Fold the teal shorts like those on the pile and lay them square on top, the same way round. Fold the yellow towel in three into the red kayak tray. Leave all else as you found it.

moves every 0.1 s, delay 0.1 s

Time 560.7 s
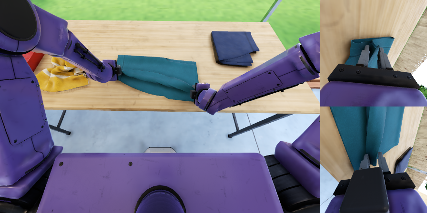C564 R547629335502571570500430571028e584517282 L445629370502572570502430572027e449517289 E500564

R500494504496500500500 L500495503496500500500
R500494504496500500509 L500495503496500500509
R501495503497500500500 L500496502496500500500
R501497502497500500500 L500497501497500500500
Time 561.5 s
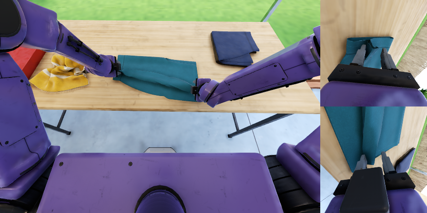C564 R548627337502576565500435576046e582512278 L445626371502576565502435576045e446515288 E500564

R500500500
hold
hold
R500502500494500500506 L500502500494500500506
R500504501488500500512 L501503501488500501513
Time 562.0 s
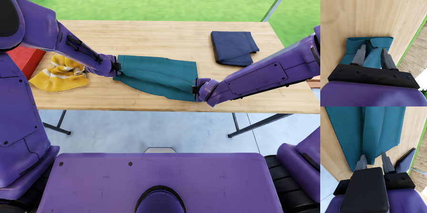C564 R548627337502576564500436576046e582512278 L445626371502576565502435576045e446515287 E500564

R500505503483500500500e457483490 L501504502483500501500
R499505504481500500506e439483490 L501504504482500500506
R499504506482500500500e440488492 L501504504483500500500
R497502508486500501500e467497499 L501504504484500500500
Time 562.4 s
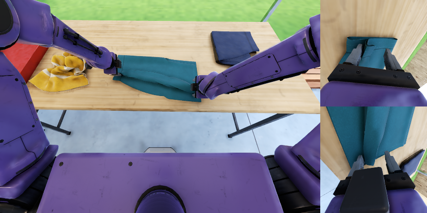C564 R548629337502587550500450587064e567508275 L445628372501586551502449586064e440517290 E500564

R496502508487500501507e507506508 L501504503485500500506
R498504506486499501500e544516517 L503503503484500500500
R499506501482499501500 L503503501483500500500
R499506497481499501500 L503503499482500501500
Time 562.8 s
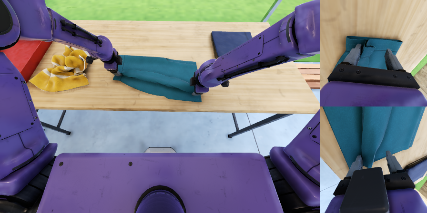C564 R547629340502593537501463593071e574511279 L446629373501593536503464593070e437520293 E500564

R498504495480500501500 L503503497482500500500
R497503494481500501500 L503503495482499500500
R496502493482500500500 L503502494482500500500
R496502493482500500500 L504501493482500500500
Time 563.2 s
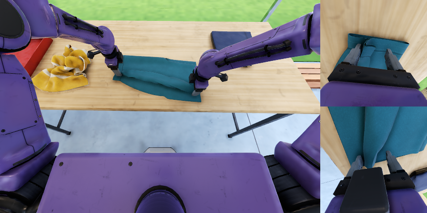C564 R547631339501598519501481598071e584517283 L446630372500598519503481598070e436524296 E500564

R496502493482500500500 L504501493482500500500
R496501493482500501500 L504501493482500500500
R495501493483500501500 L504501493484500500500
R496501493487500500500 L504500492487500500500
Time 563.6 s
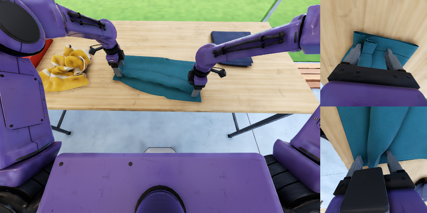C564 R545631337500600500501500600071e587523287 L447630370500600500502500600070e436530300 E500564

R496500492492500500500 L505500491
R496500490495500500500 L505500489495500500500
R496499487497500500500 L504499487497500500500
R495499484497500500500 L504499485497500500500
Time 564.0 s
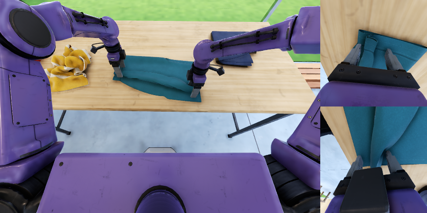C564 R544632334500599488501512599071e587526289 L449630367500599488502512599070e437533302 E500564

R495499482 L504499484
R495499481498500500500 L505500483497500500500
R496499480498500500500 L505499482
R496499480497500500500 L505499481497500500500
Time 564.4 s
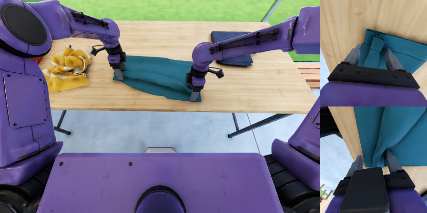C564 R542631328500599486501514599071e587524288 L450630362500599485502515599070e437530300 E500564

R496500481497500500500 L504499481e505490494
R496500481 L504499482498500500500
R496499482 L504499483
R496499481e503496494 L505498482
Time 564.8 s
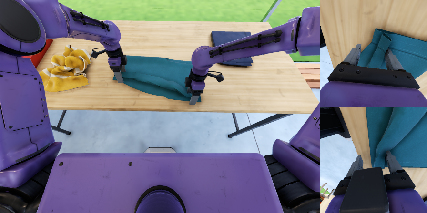C564 R541631322500599483501517599071e586522287 L451630356499599483502517599070e438527298 E500564

R496498481 L505498482
R497498481 L505498482
R497498482 L504498482
R498498483 L503498483
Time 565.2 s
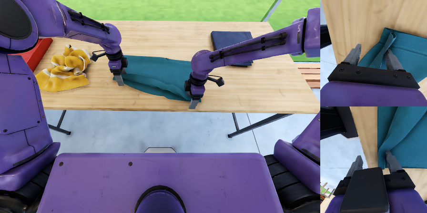C564 R540631317500599483501517599071e587521285 L453629351499599483502517598070e438524296 E500564

R498497485 L502497484
R499493487 L502493486
R500487489501500500500 L501488487501500500500
R500479489 L501480487
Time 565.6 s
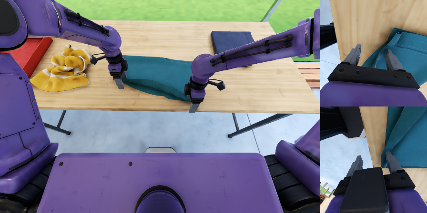C564 R539630313500599483501517599071e587519283 L453628346499599483502517599070e439520293 E500564

R500472490 L500474487
R499468491501500500500 L500470488501500500500
R499467493501500500500 L500470490501500500500
R500472495502500500500 L500474493502500500500
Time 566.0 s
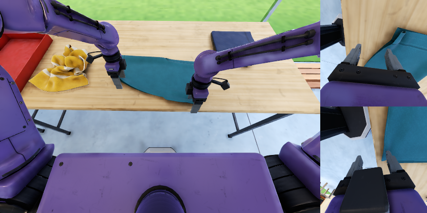C564 R539621309500599485501515599071e590514275 L454620342499599485502515599070e437513286 E500564

R500479496 L500481495
R500487498 L500488497
R500494499
hold
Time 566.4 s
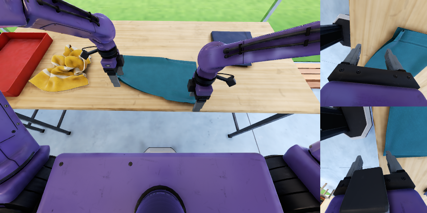C564 R539614308500599486501514599071e591512271 L454614340499599486502514599070e437511282 E500564

hold
hold
R500500500500501500497 L500500500500501500500
R497499500501506501497 L500499500501506500500
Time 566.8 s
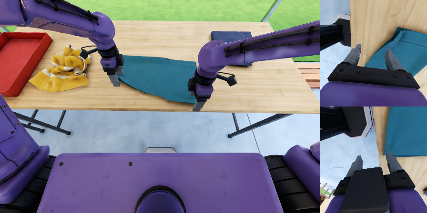C564 R539614308500599486501514599071e591512270 L454614340499599486502514599070e437511282 E500564

R494498501503513501500 L501498501502512499497
R489496501504518502500 L502496502503517499500
R484494501505520502500 L503494503504520498500
R478491501505521502500e486489492 L504492504504521498500
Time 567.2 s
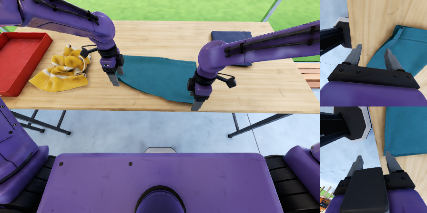C564 R537613308497599489514511598068e589509268 L454613341499599488515512598067e435510281 E500564

R474490502505521502497 L505490505504521498497
R469489502505521502500 L506489505503521499500
R467489502505521502500 L508488506503520499500
R464488502505521502500 L508488506503520499500
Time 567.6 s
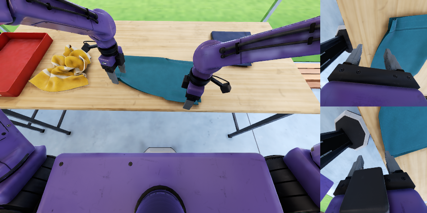C564 R529611309493600496535506593065e582506266 L455611342498600492537508593064e432510280 E500564

R462488502505521502497 L509489507504520498500
R461489501505521503500e471491493 L509490507504521498500
R462491501505521503500e474494496 L509491507504521498496
R463493502505521503500e477497499 L509493507504521499500
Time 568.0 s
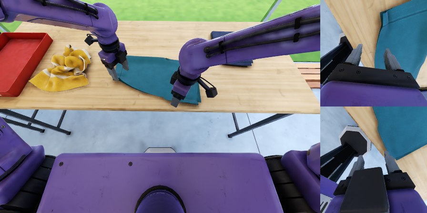C564 R519607310492600502553503585062e574503264 L458608344499600496554504584064e431510280 E500564

R464495502505521503497e477498500 L509495507503520499500
R464497502505521503500e475499500 L509497506502520499500
R464499503506521503500e473500500 L509499506501520499497
R462500504506521503500e470501502 L509500507501520499500
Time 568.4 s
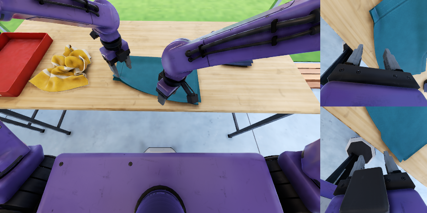C564 R507606310491599510571500570059e566502264 L461606346499600499571501570060e428510280 E500564

R460500505506520503497e469503504 L510500508500521500500
R457500506506520503500e467505506 L511500508500521500500
R455500507506520503500e466507507 L512500508500521500500
R455500507506520503500e465509507 L512500508500520500500
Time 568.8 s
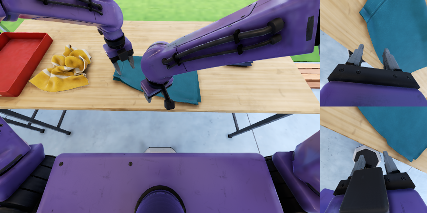C564 R494606313492598519587498550056e554503265 L464605349500600500587500550057e427513284 E500564

R456500507506520503500e465510507 L511500508500520500496
R459500507506521503500e465510504 L511500508500520500500
R463500507506520503497e469511504 L510500508500520500500
R474500505505514502500e484511512
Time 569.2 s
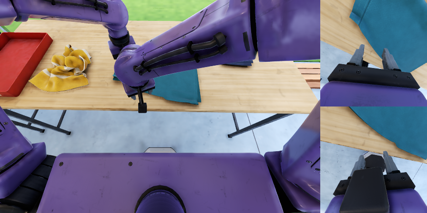C564 R480606315494596527596497529056e543506267 L468606351499600500596501529053e427516287 E500564

R485500502503508501500e502512523 L504500503501508500500
Re517514534
Re524517539
Re525521541
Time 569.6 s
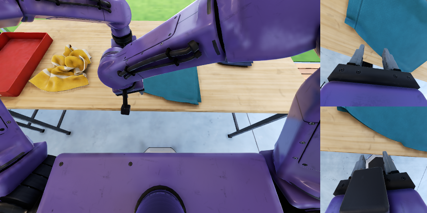C564 R475606316496595530598497520053e544509273 L469606352499600500598500520053e427517288 E500564

R498500502501501501500e521523538 L501500500500501499500
R492500503503507501500e505518524 L502500502499507499500
R486500504504513502497e489512510 L504500503499513500497
R484500504506518502500e478504496 L504499503500518500500
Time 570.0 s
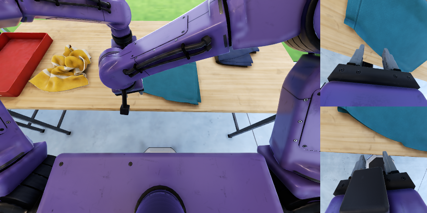C564 R474606316496595531598498518053e550516284 L469606352500600500598500518053e427517288 E500564

R487500503506518502500 L503499502500518500500
R492499502504513502500 L502500501500513500500
L501500500500508500500
R499499501501503501500
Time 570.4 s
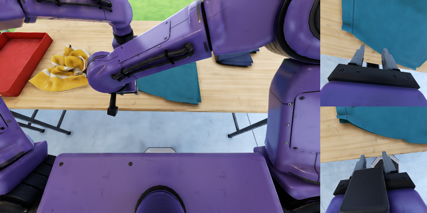C564 R470606318501593537600499500050e544516283 L471605353500600500600500500050e426519290 E500564

hold
hold
hold
hold
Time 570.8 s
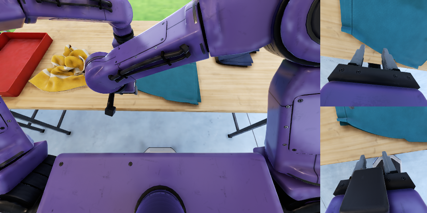C564 R470605318501593538600500497050e542516282 L471605353500600500600500497050e425519290 E500564

hold
B500500501
B501500505
B502500514
B504500524
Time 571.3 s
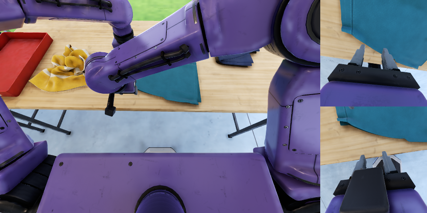C564 R470605318501593538600500497050e542516282 L471605353500600500600500497050e425519290 E500564

B506500535
B508500543
R499500500 L499500500 B509500552
L499500500 B510501560
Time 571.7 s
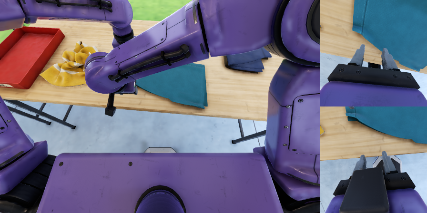C564 R470605318501593538600500497050e542516282 L471605353500600500600500497050e425519290 E500564

R499500499 L499500500500499500500 B512501568
L498500500 B513501573
B514501577
B514501582
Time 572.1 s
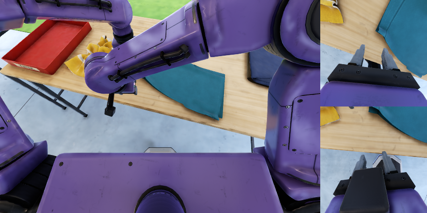C564 R470605318501593538600500498050e542516282 L470605353500600500600500498050e425519290 E500564

R500500499500499500500 B515501585
B515501588
B515501588
B515501588
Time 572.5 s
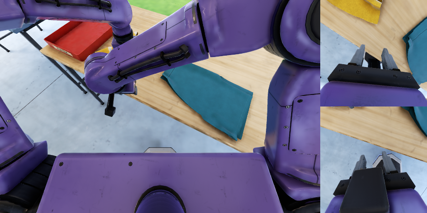C564 R470605317501593538600500498050e540516284 L470605353500600500600500498050e423519288 E500564

B515501586
B515501584
B514501580
B513501575
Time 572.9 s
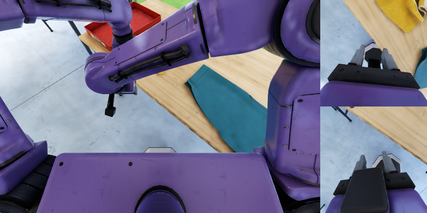C564 R470605317501593538600500498050e541516284 L470605353500600500600500498050e423519288 E500564

B512501569
B511501561
B509501553
B508501545
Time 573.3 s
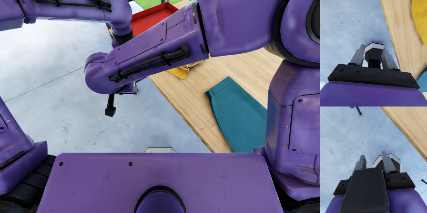C564 R470605317501593538600500498050e542516283 L470605353500600500600500498050e424519289 E500564

R501499500 L501499499 B506501537
R501499500500501500500 B505501527
L502500500 B503500517
R502500500 L503500500500501500500
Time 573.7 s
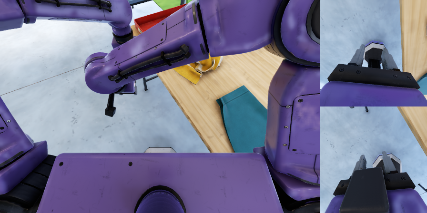C564 R470605318501593538600500498050e542516282 L470605353500600500600500498050e425519289 E500564

B501500497
R501500500 B502500487
B504500476
R501500501 L501500501 B506500466
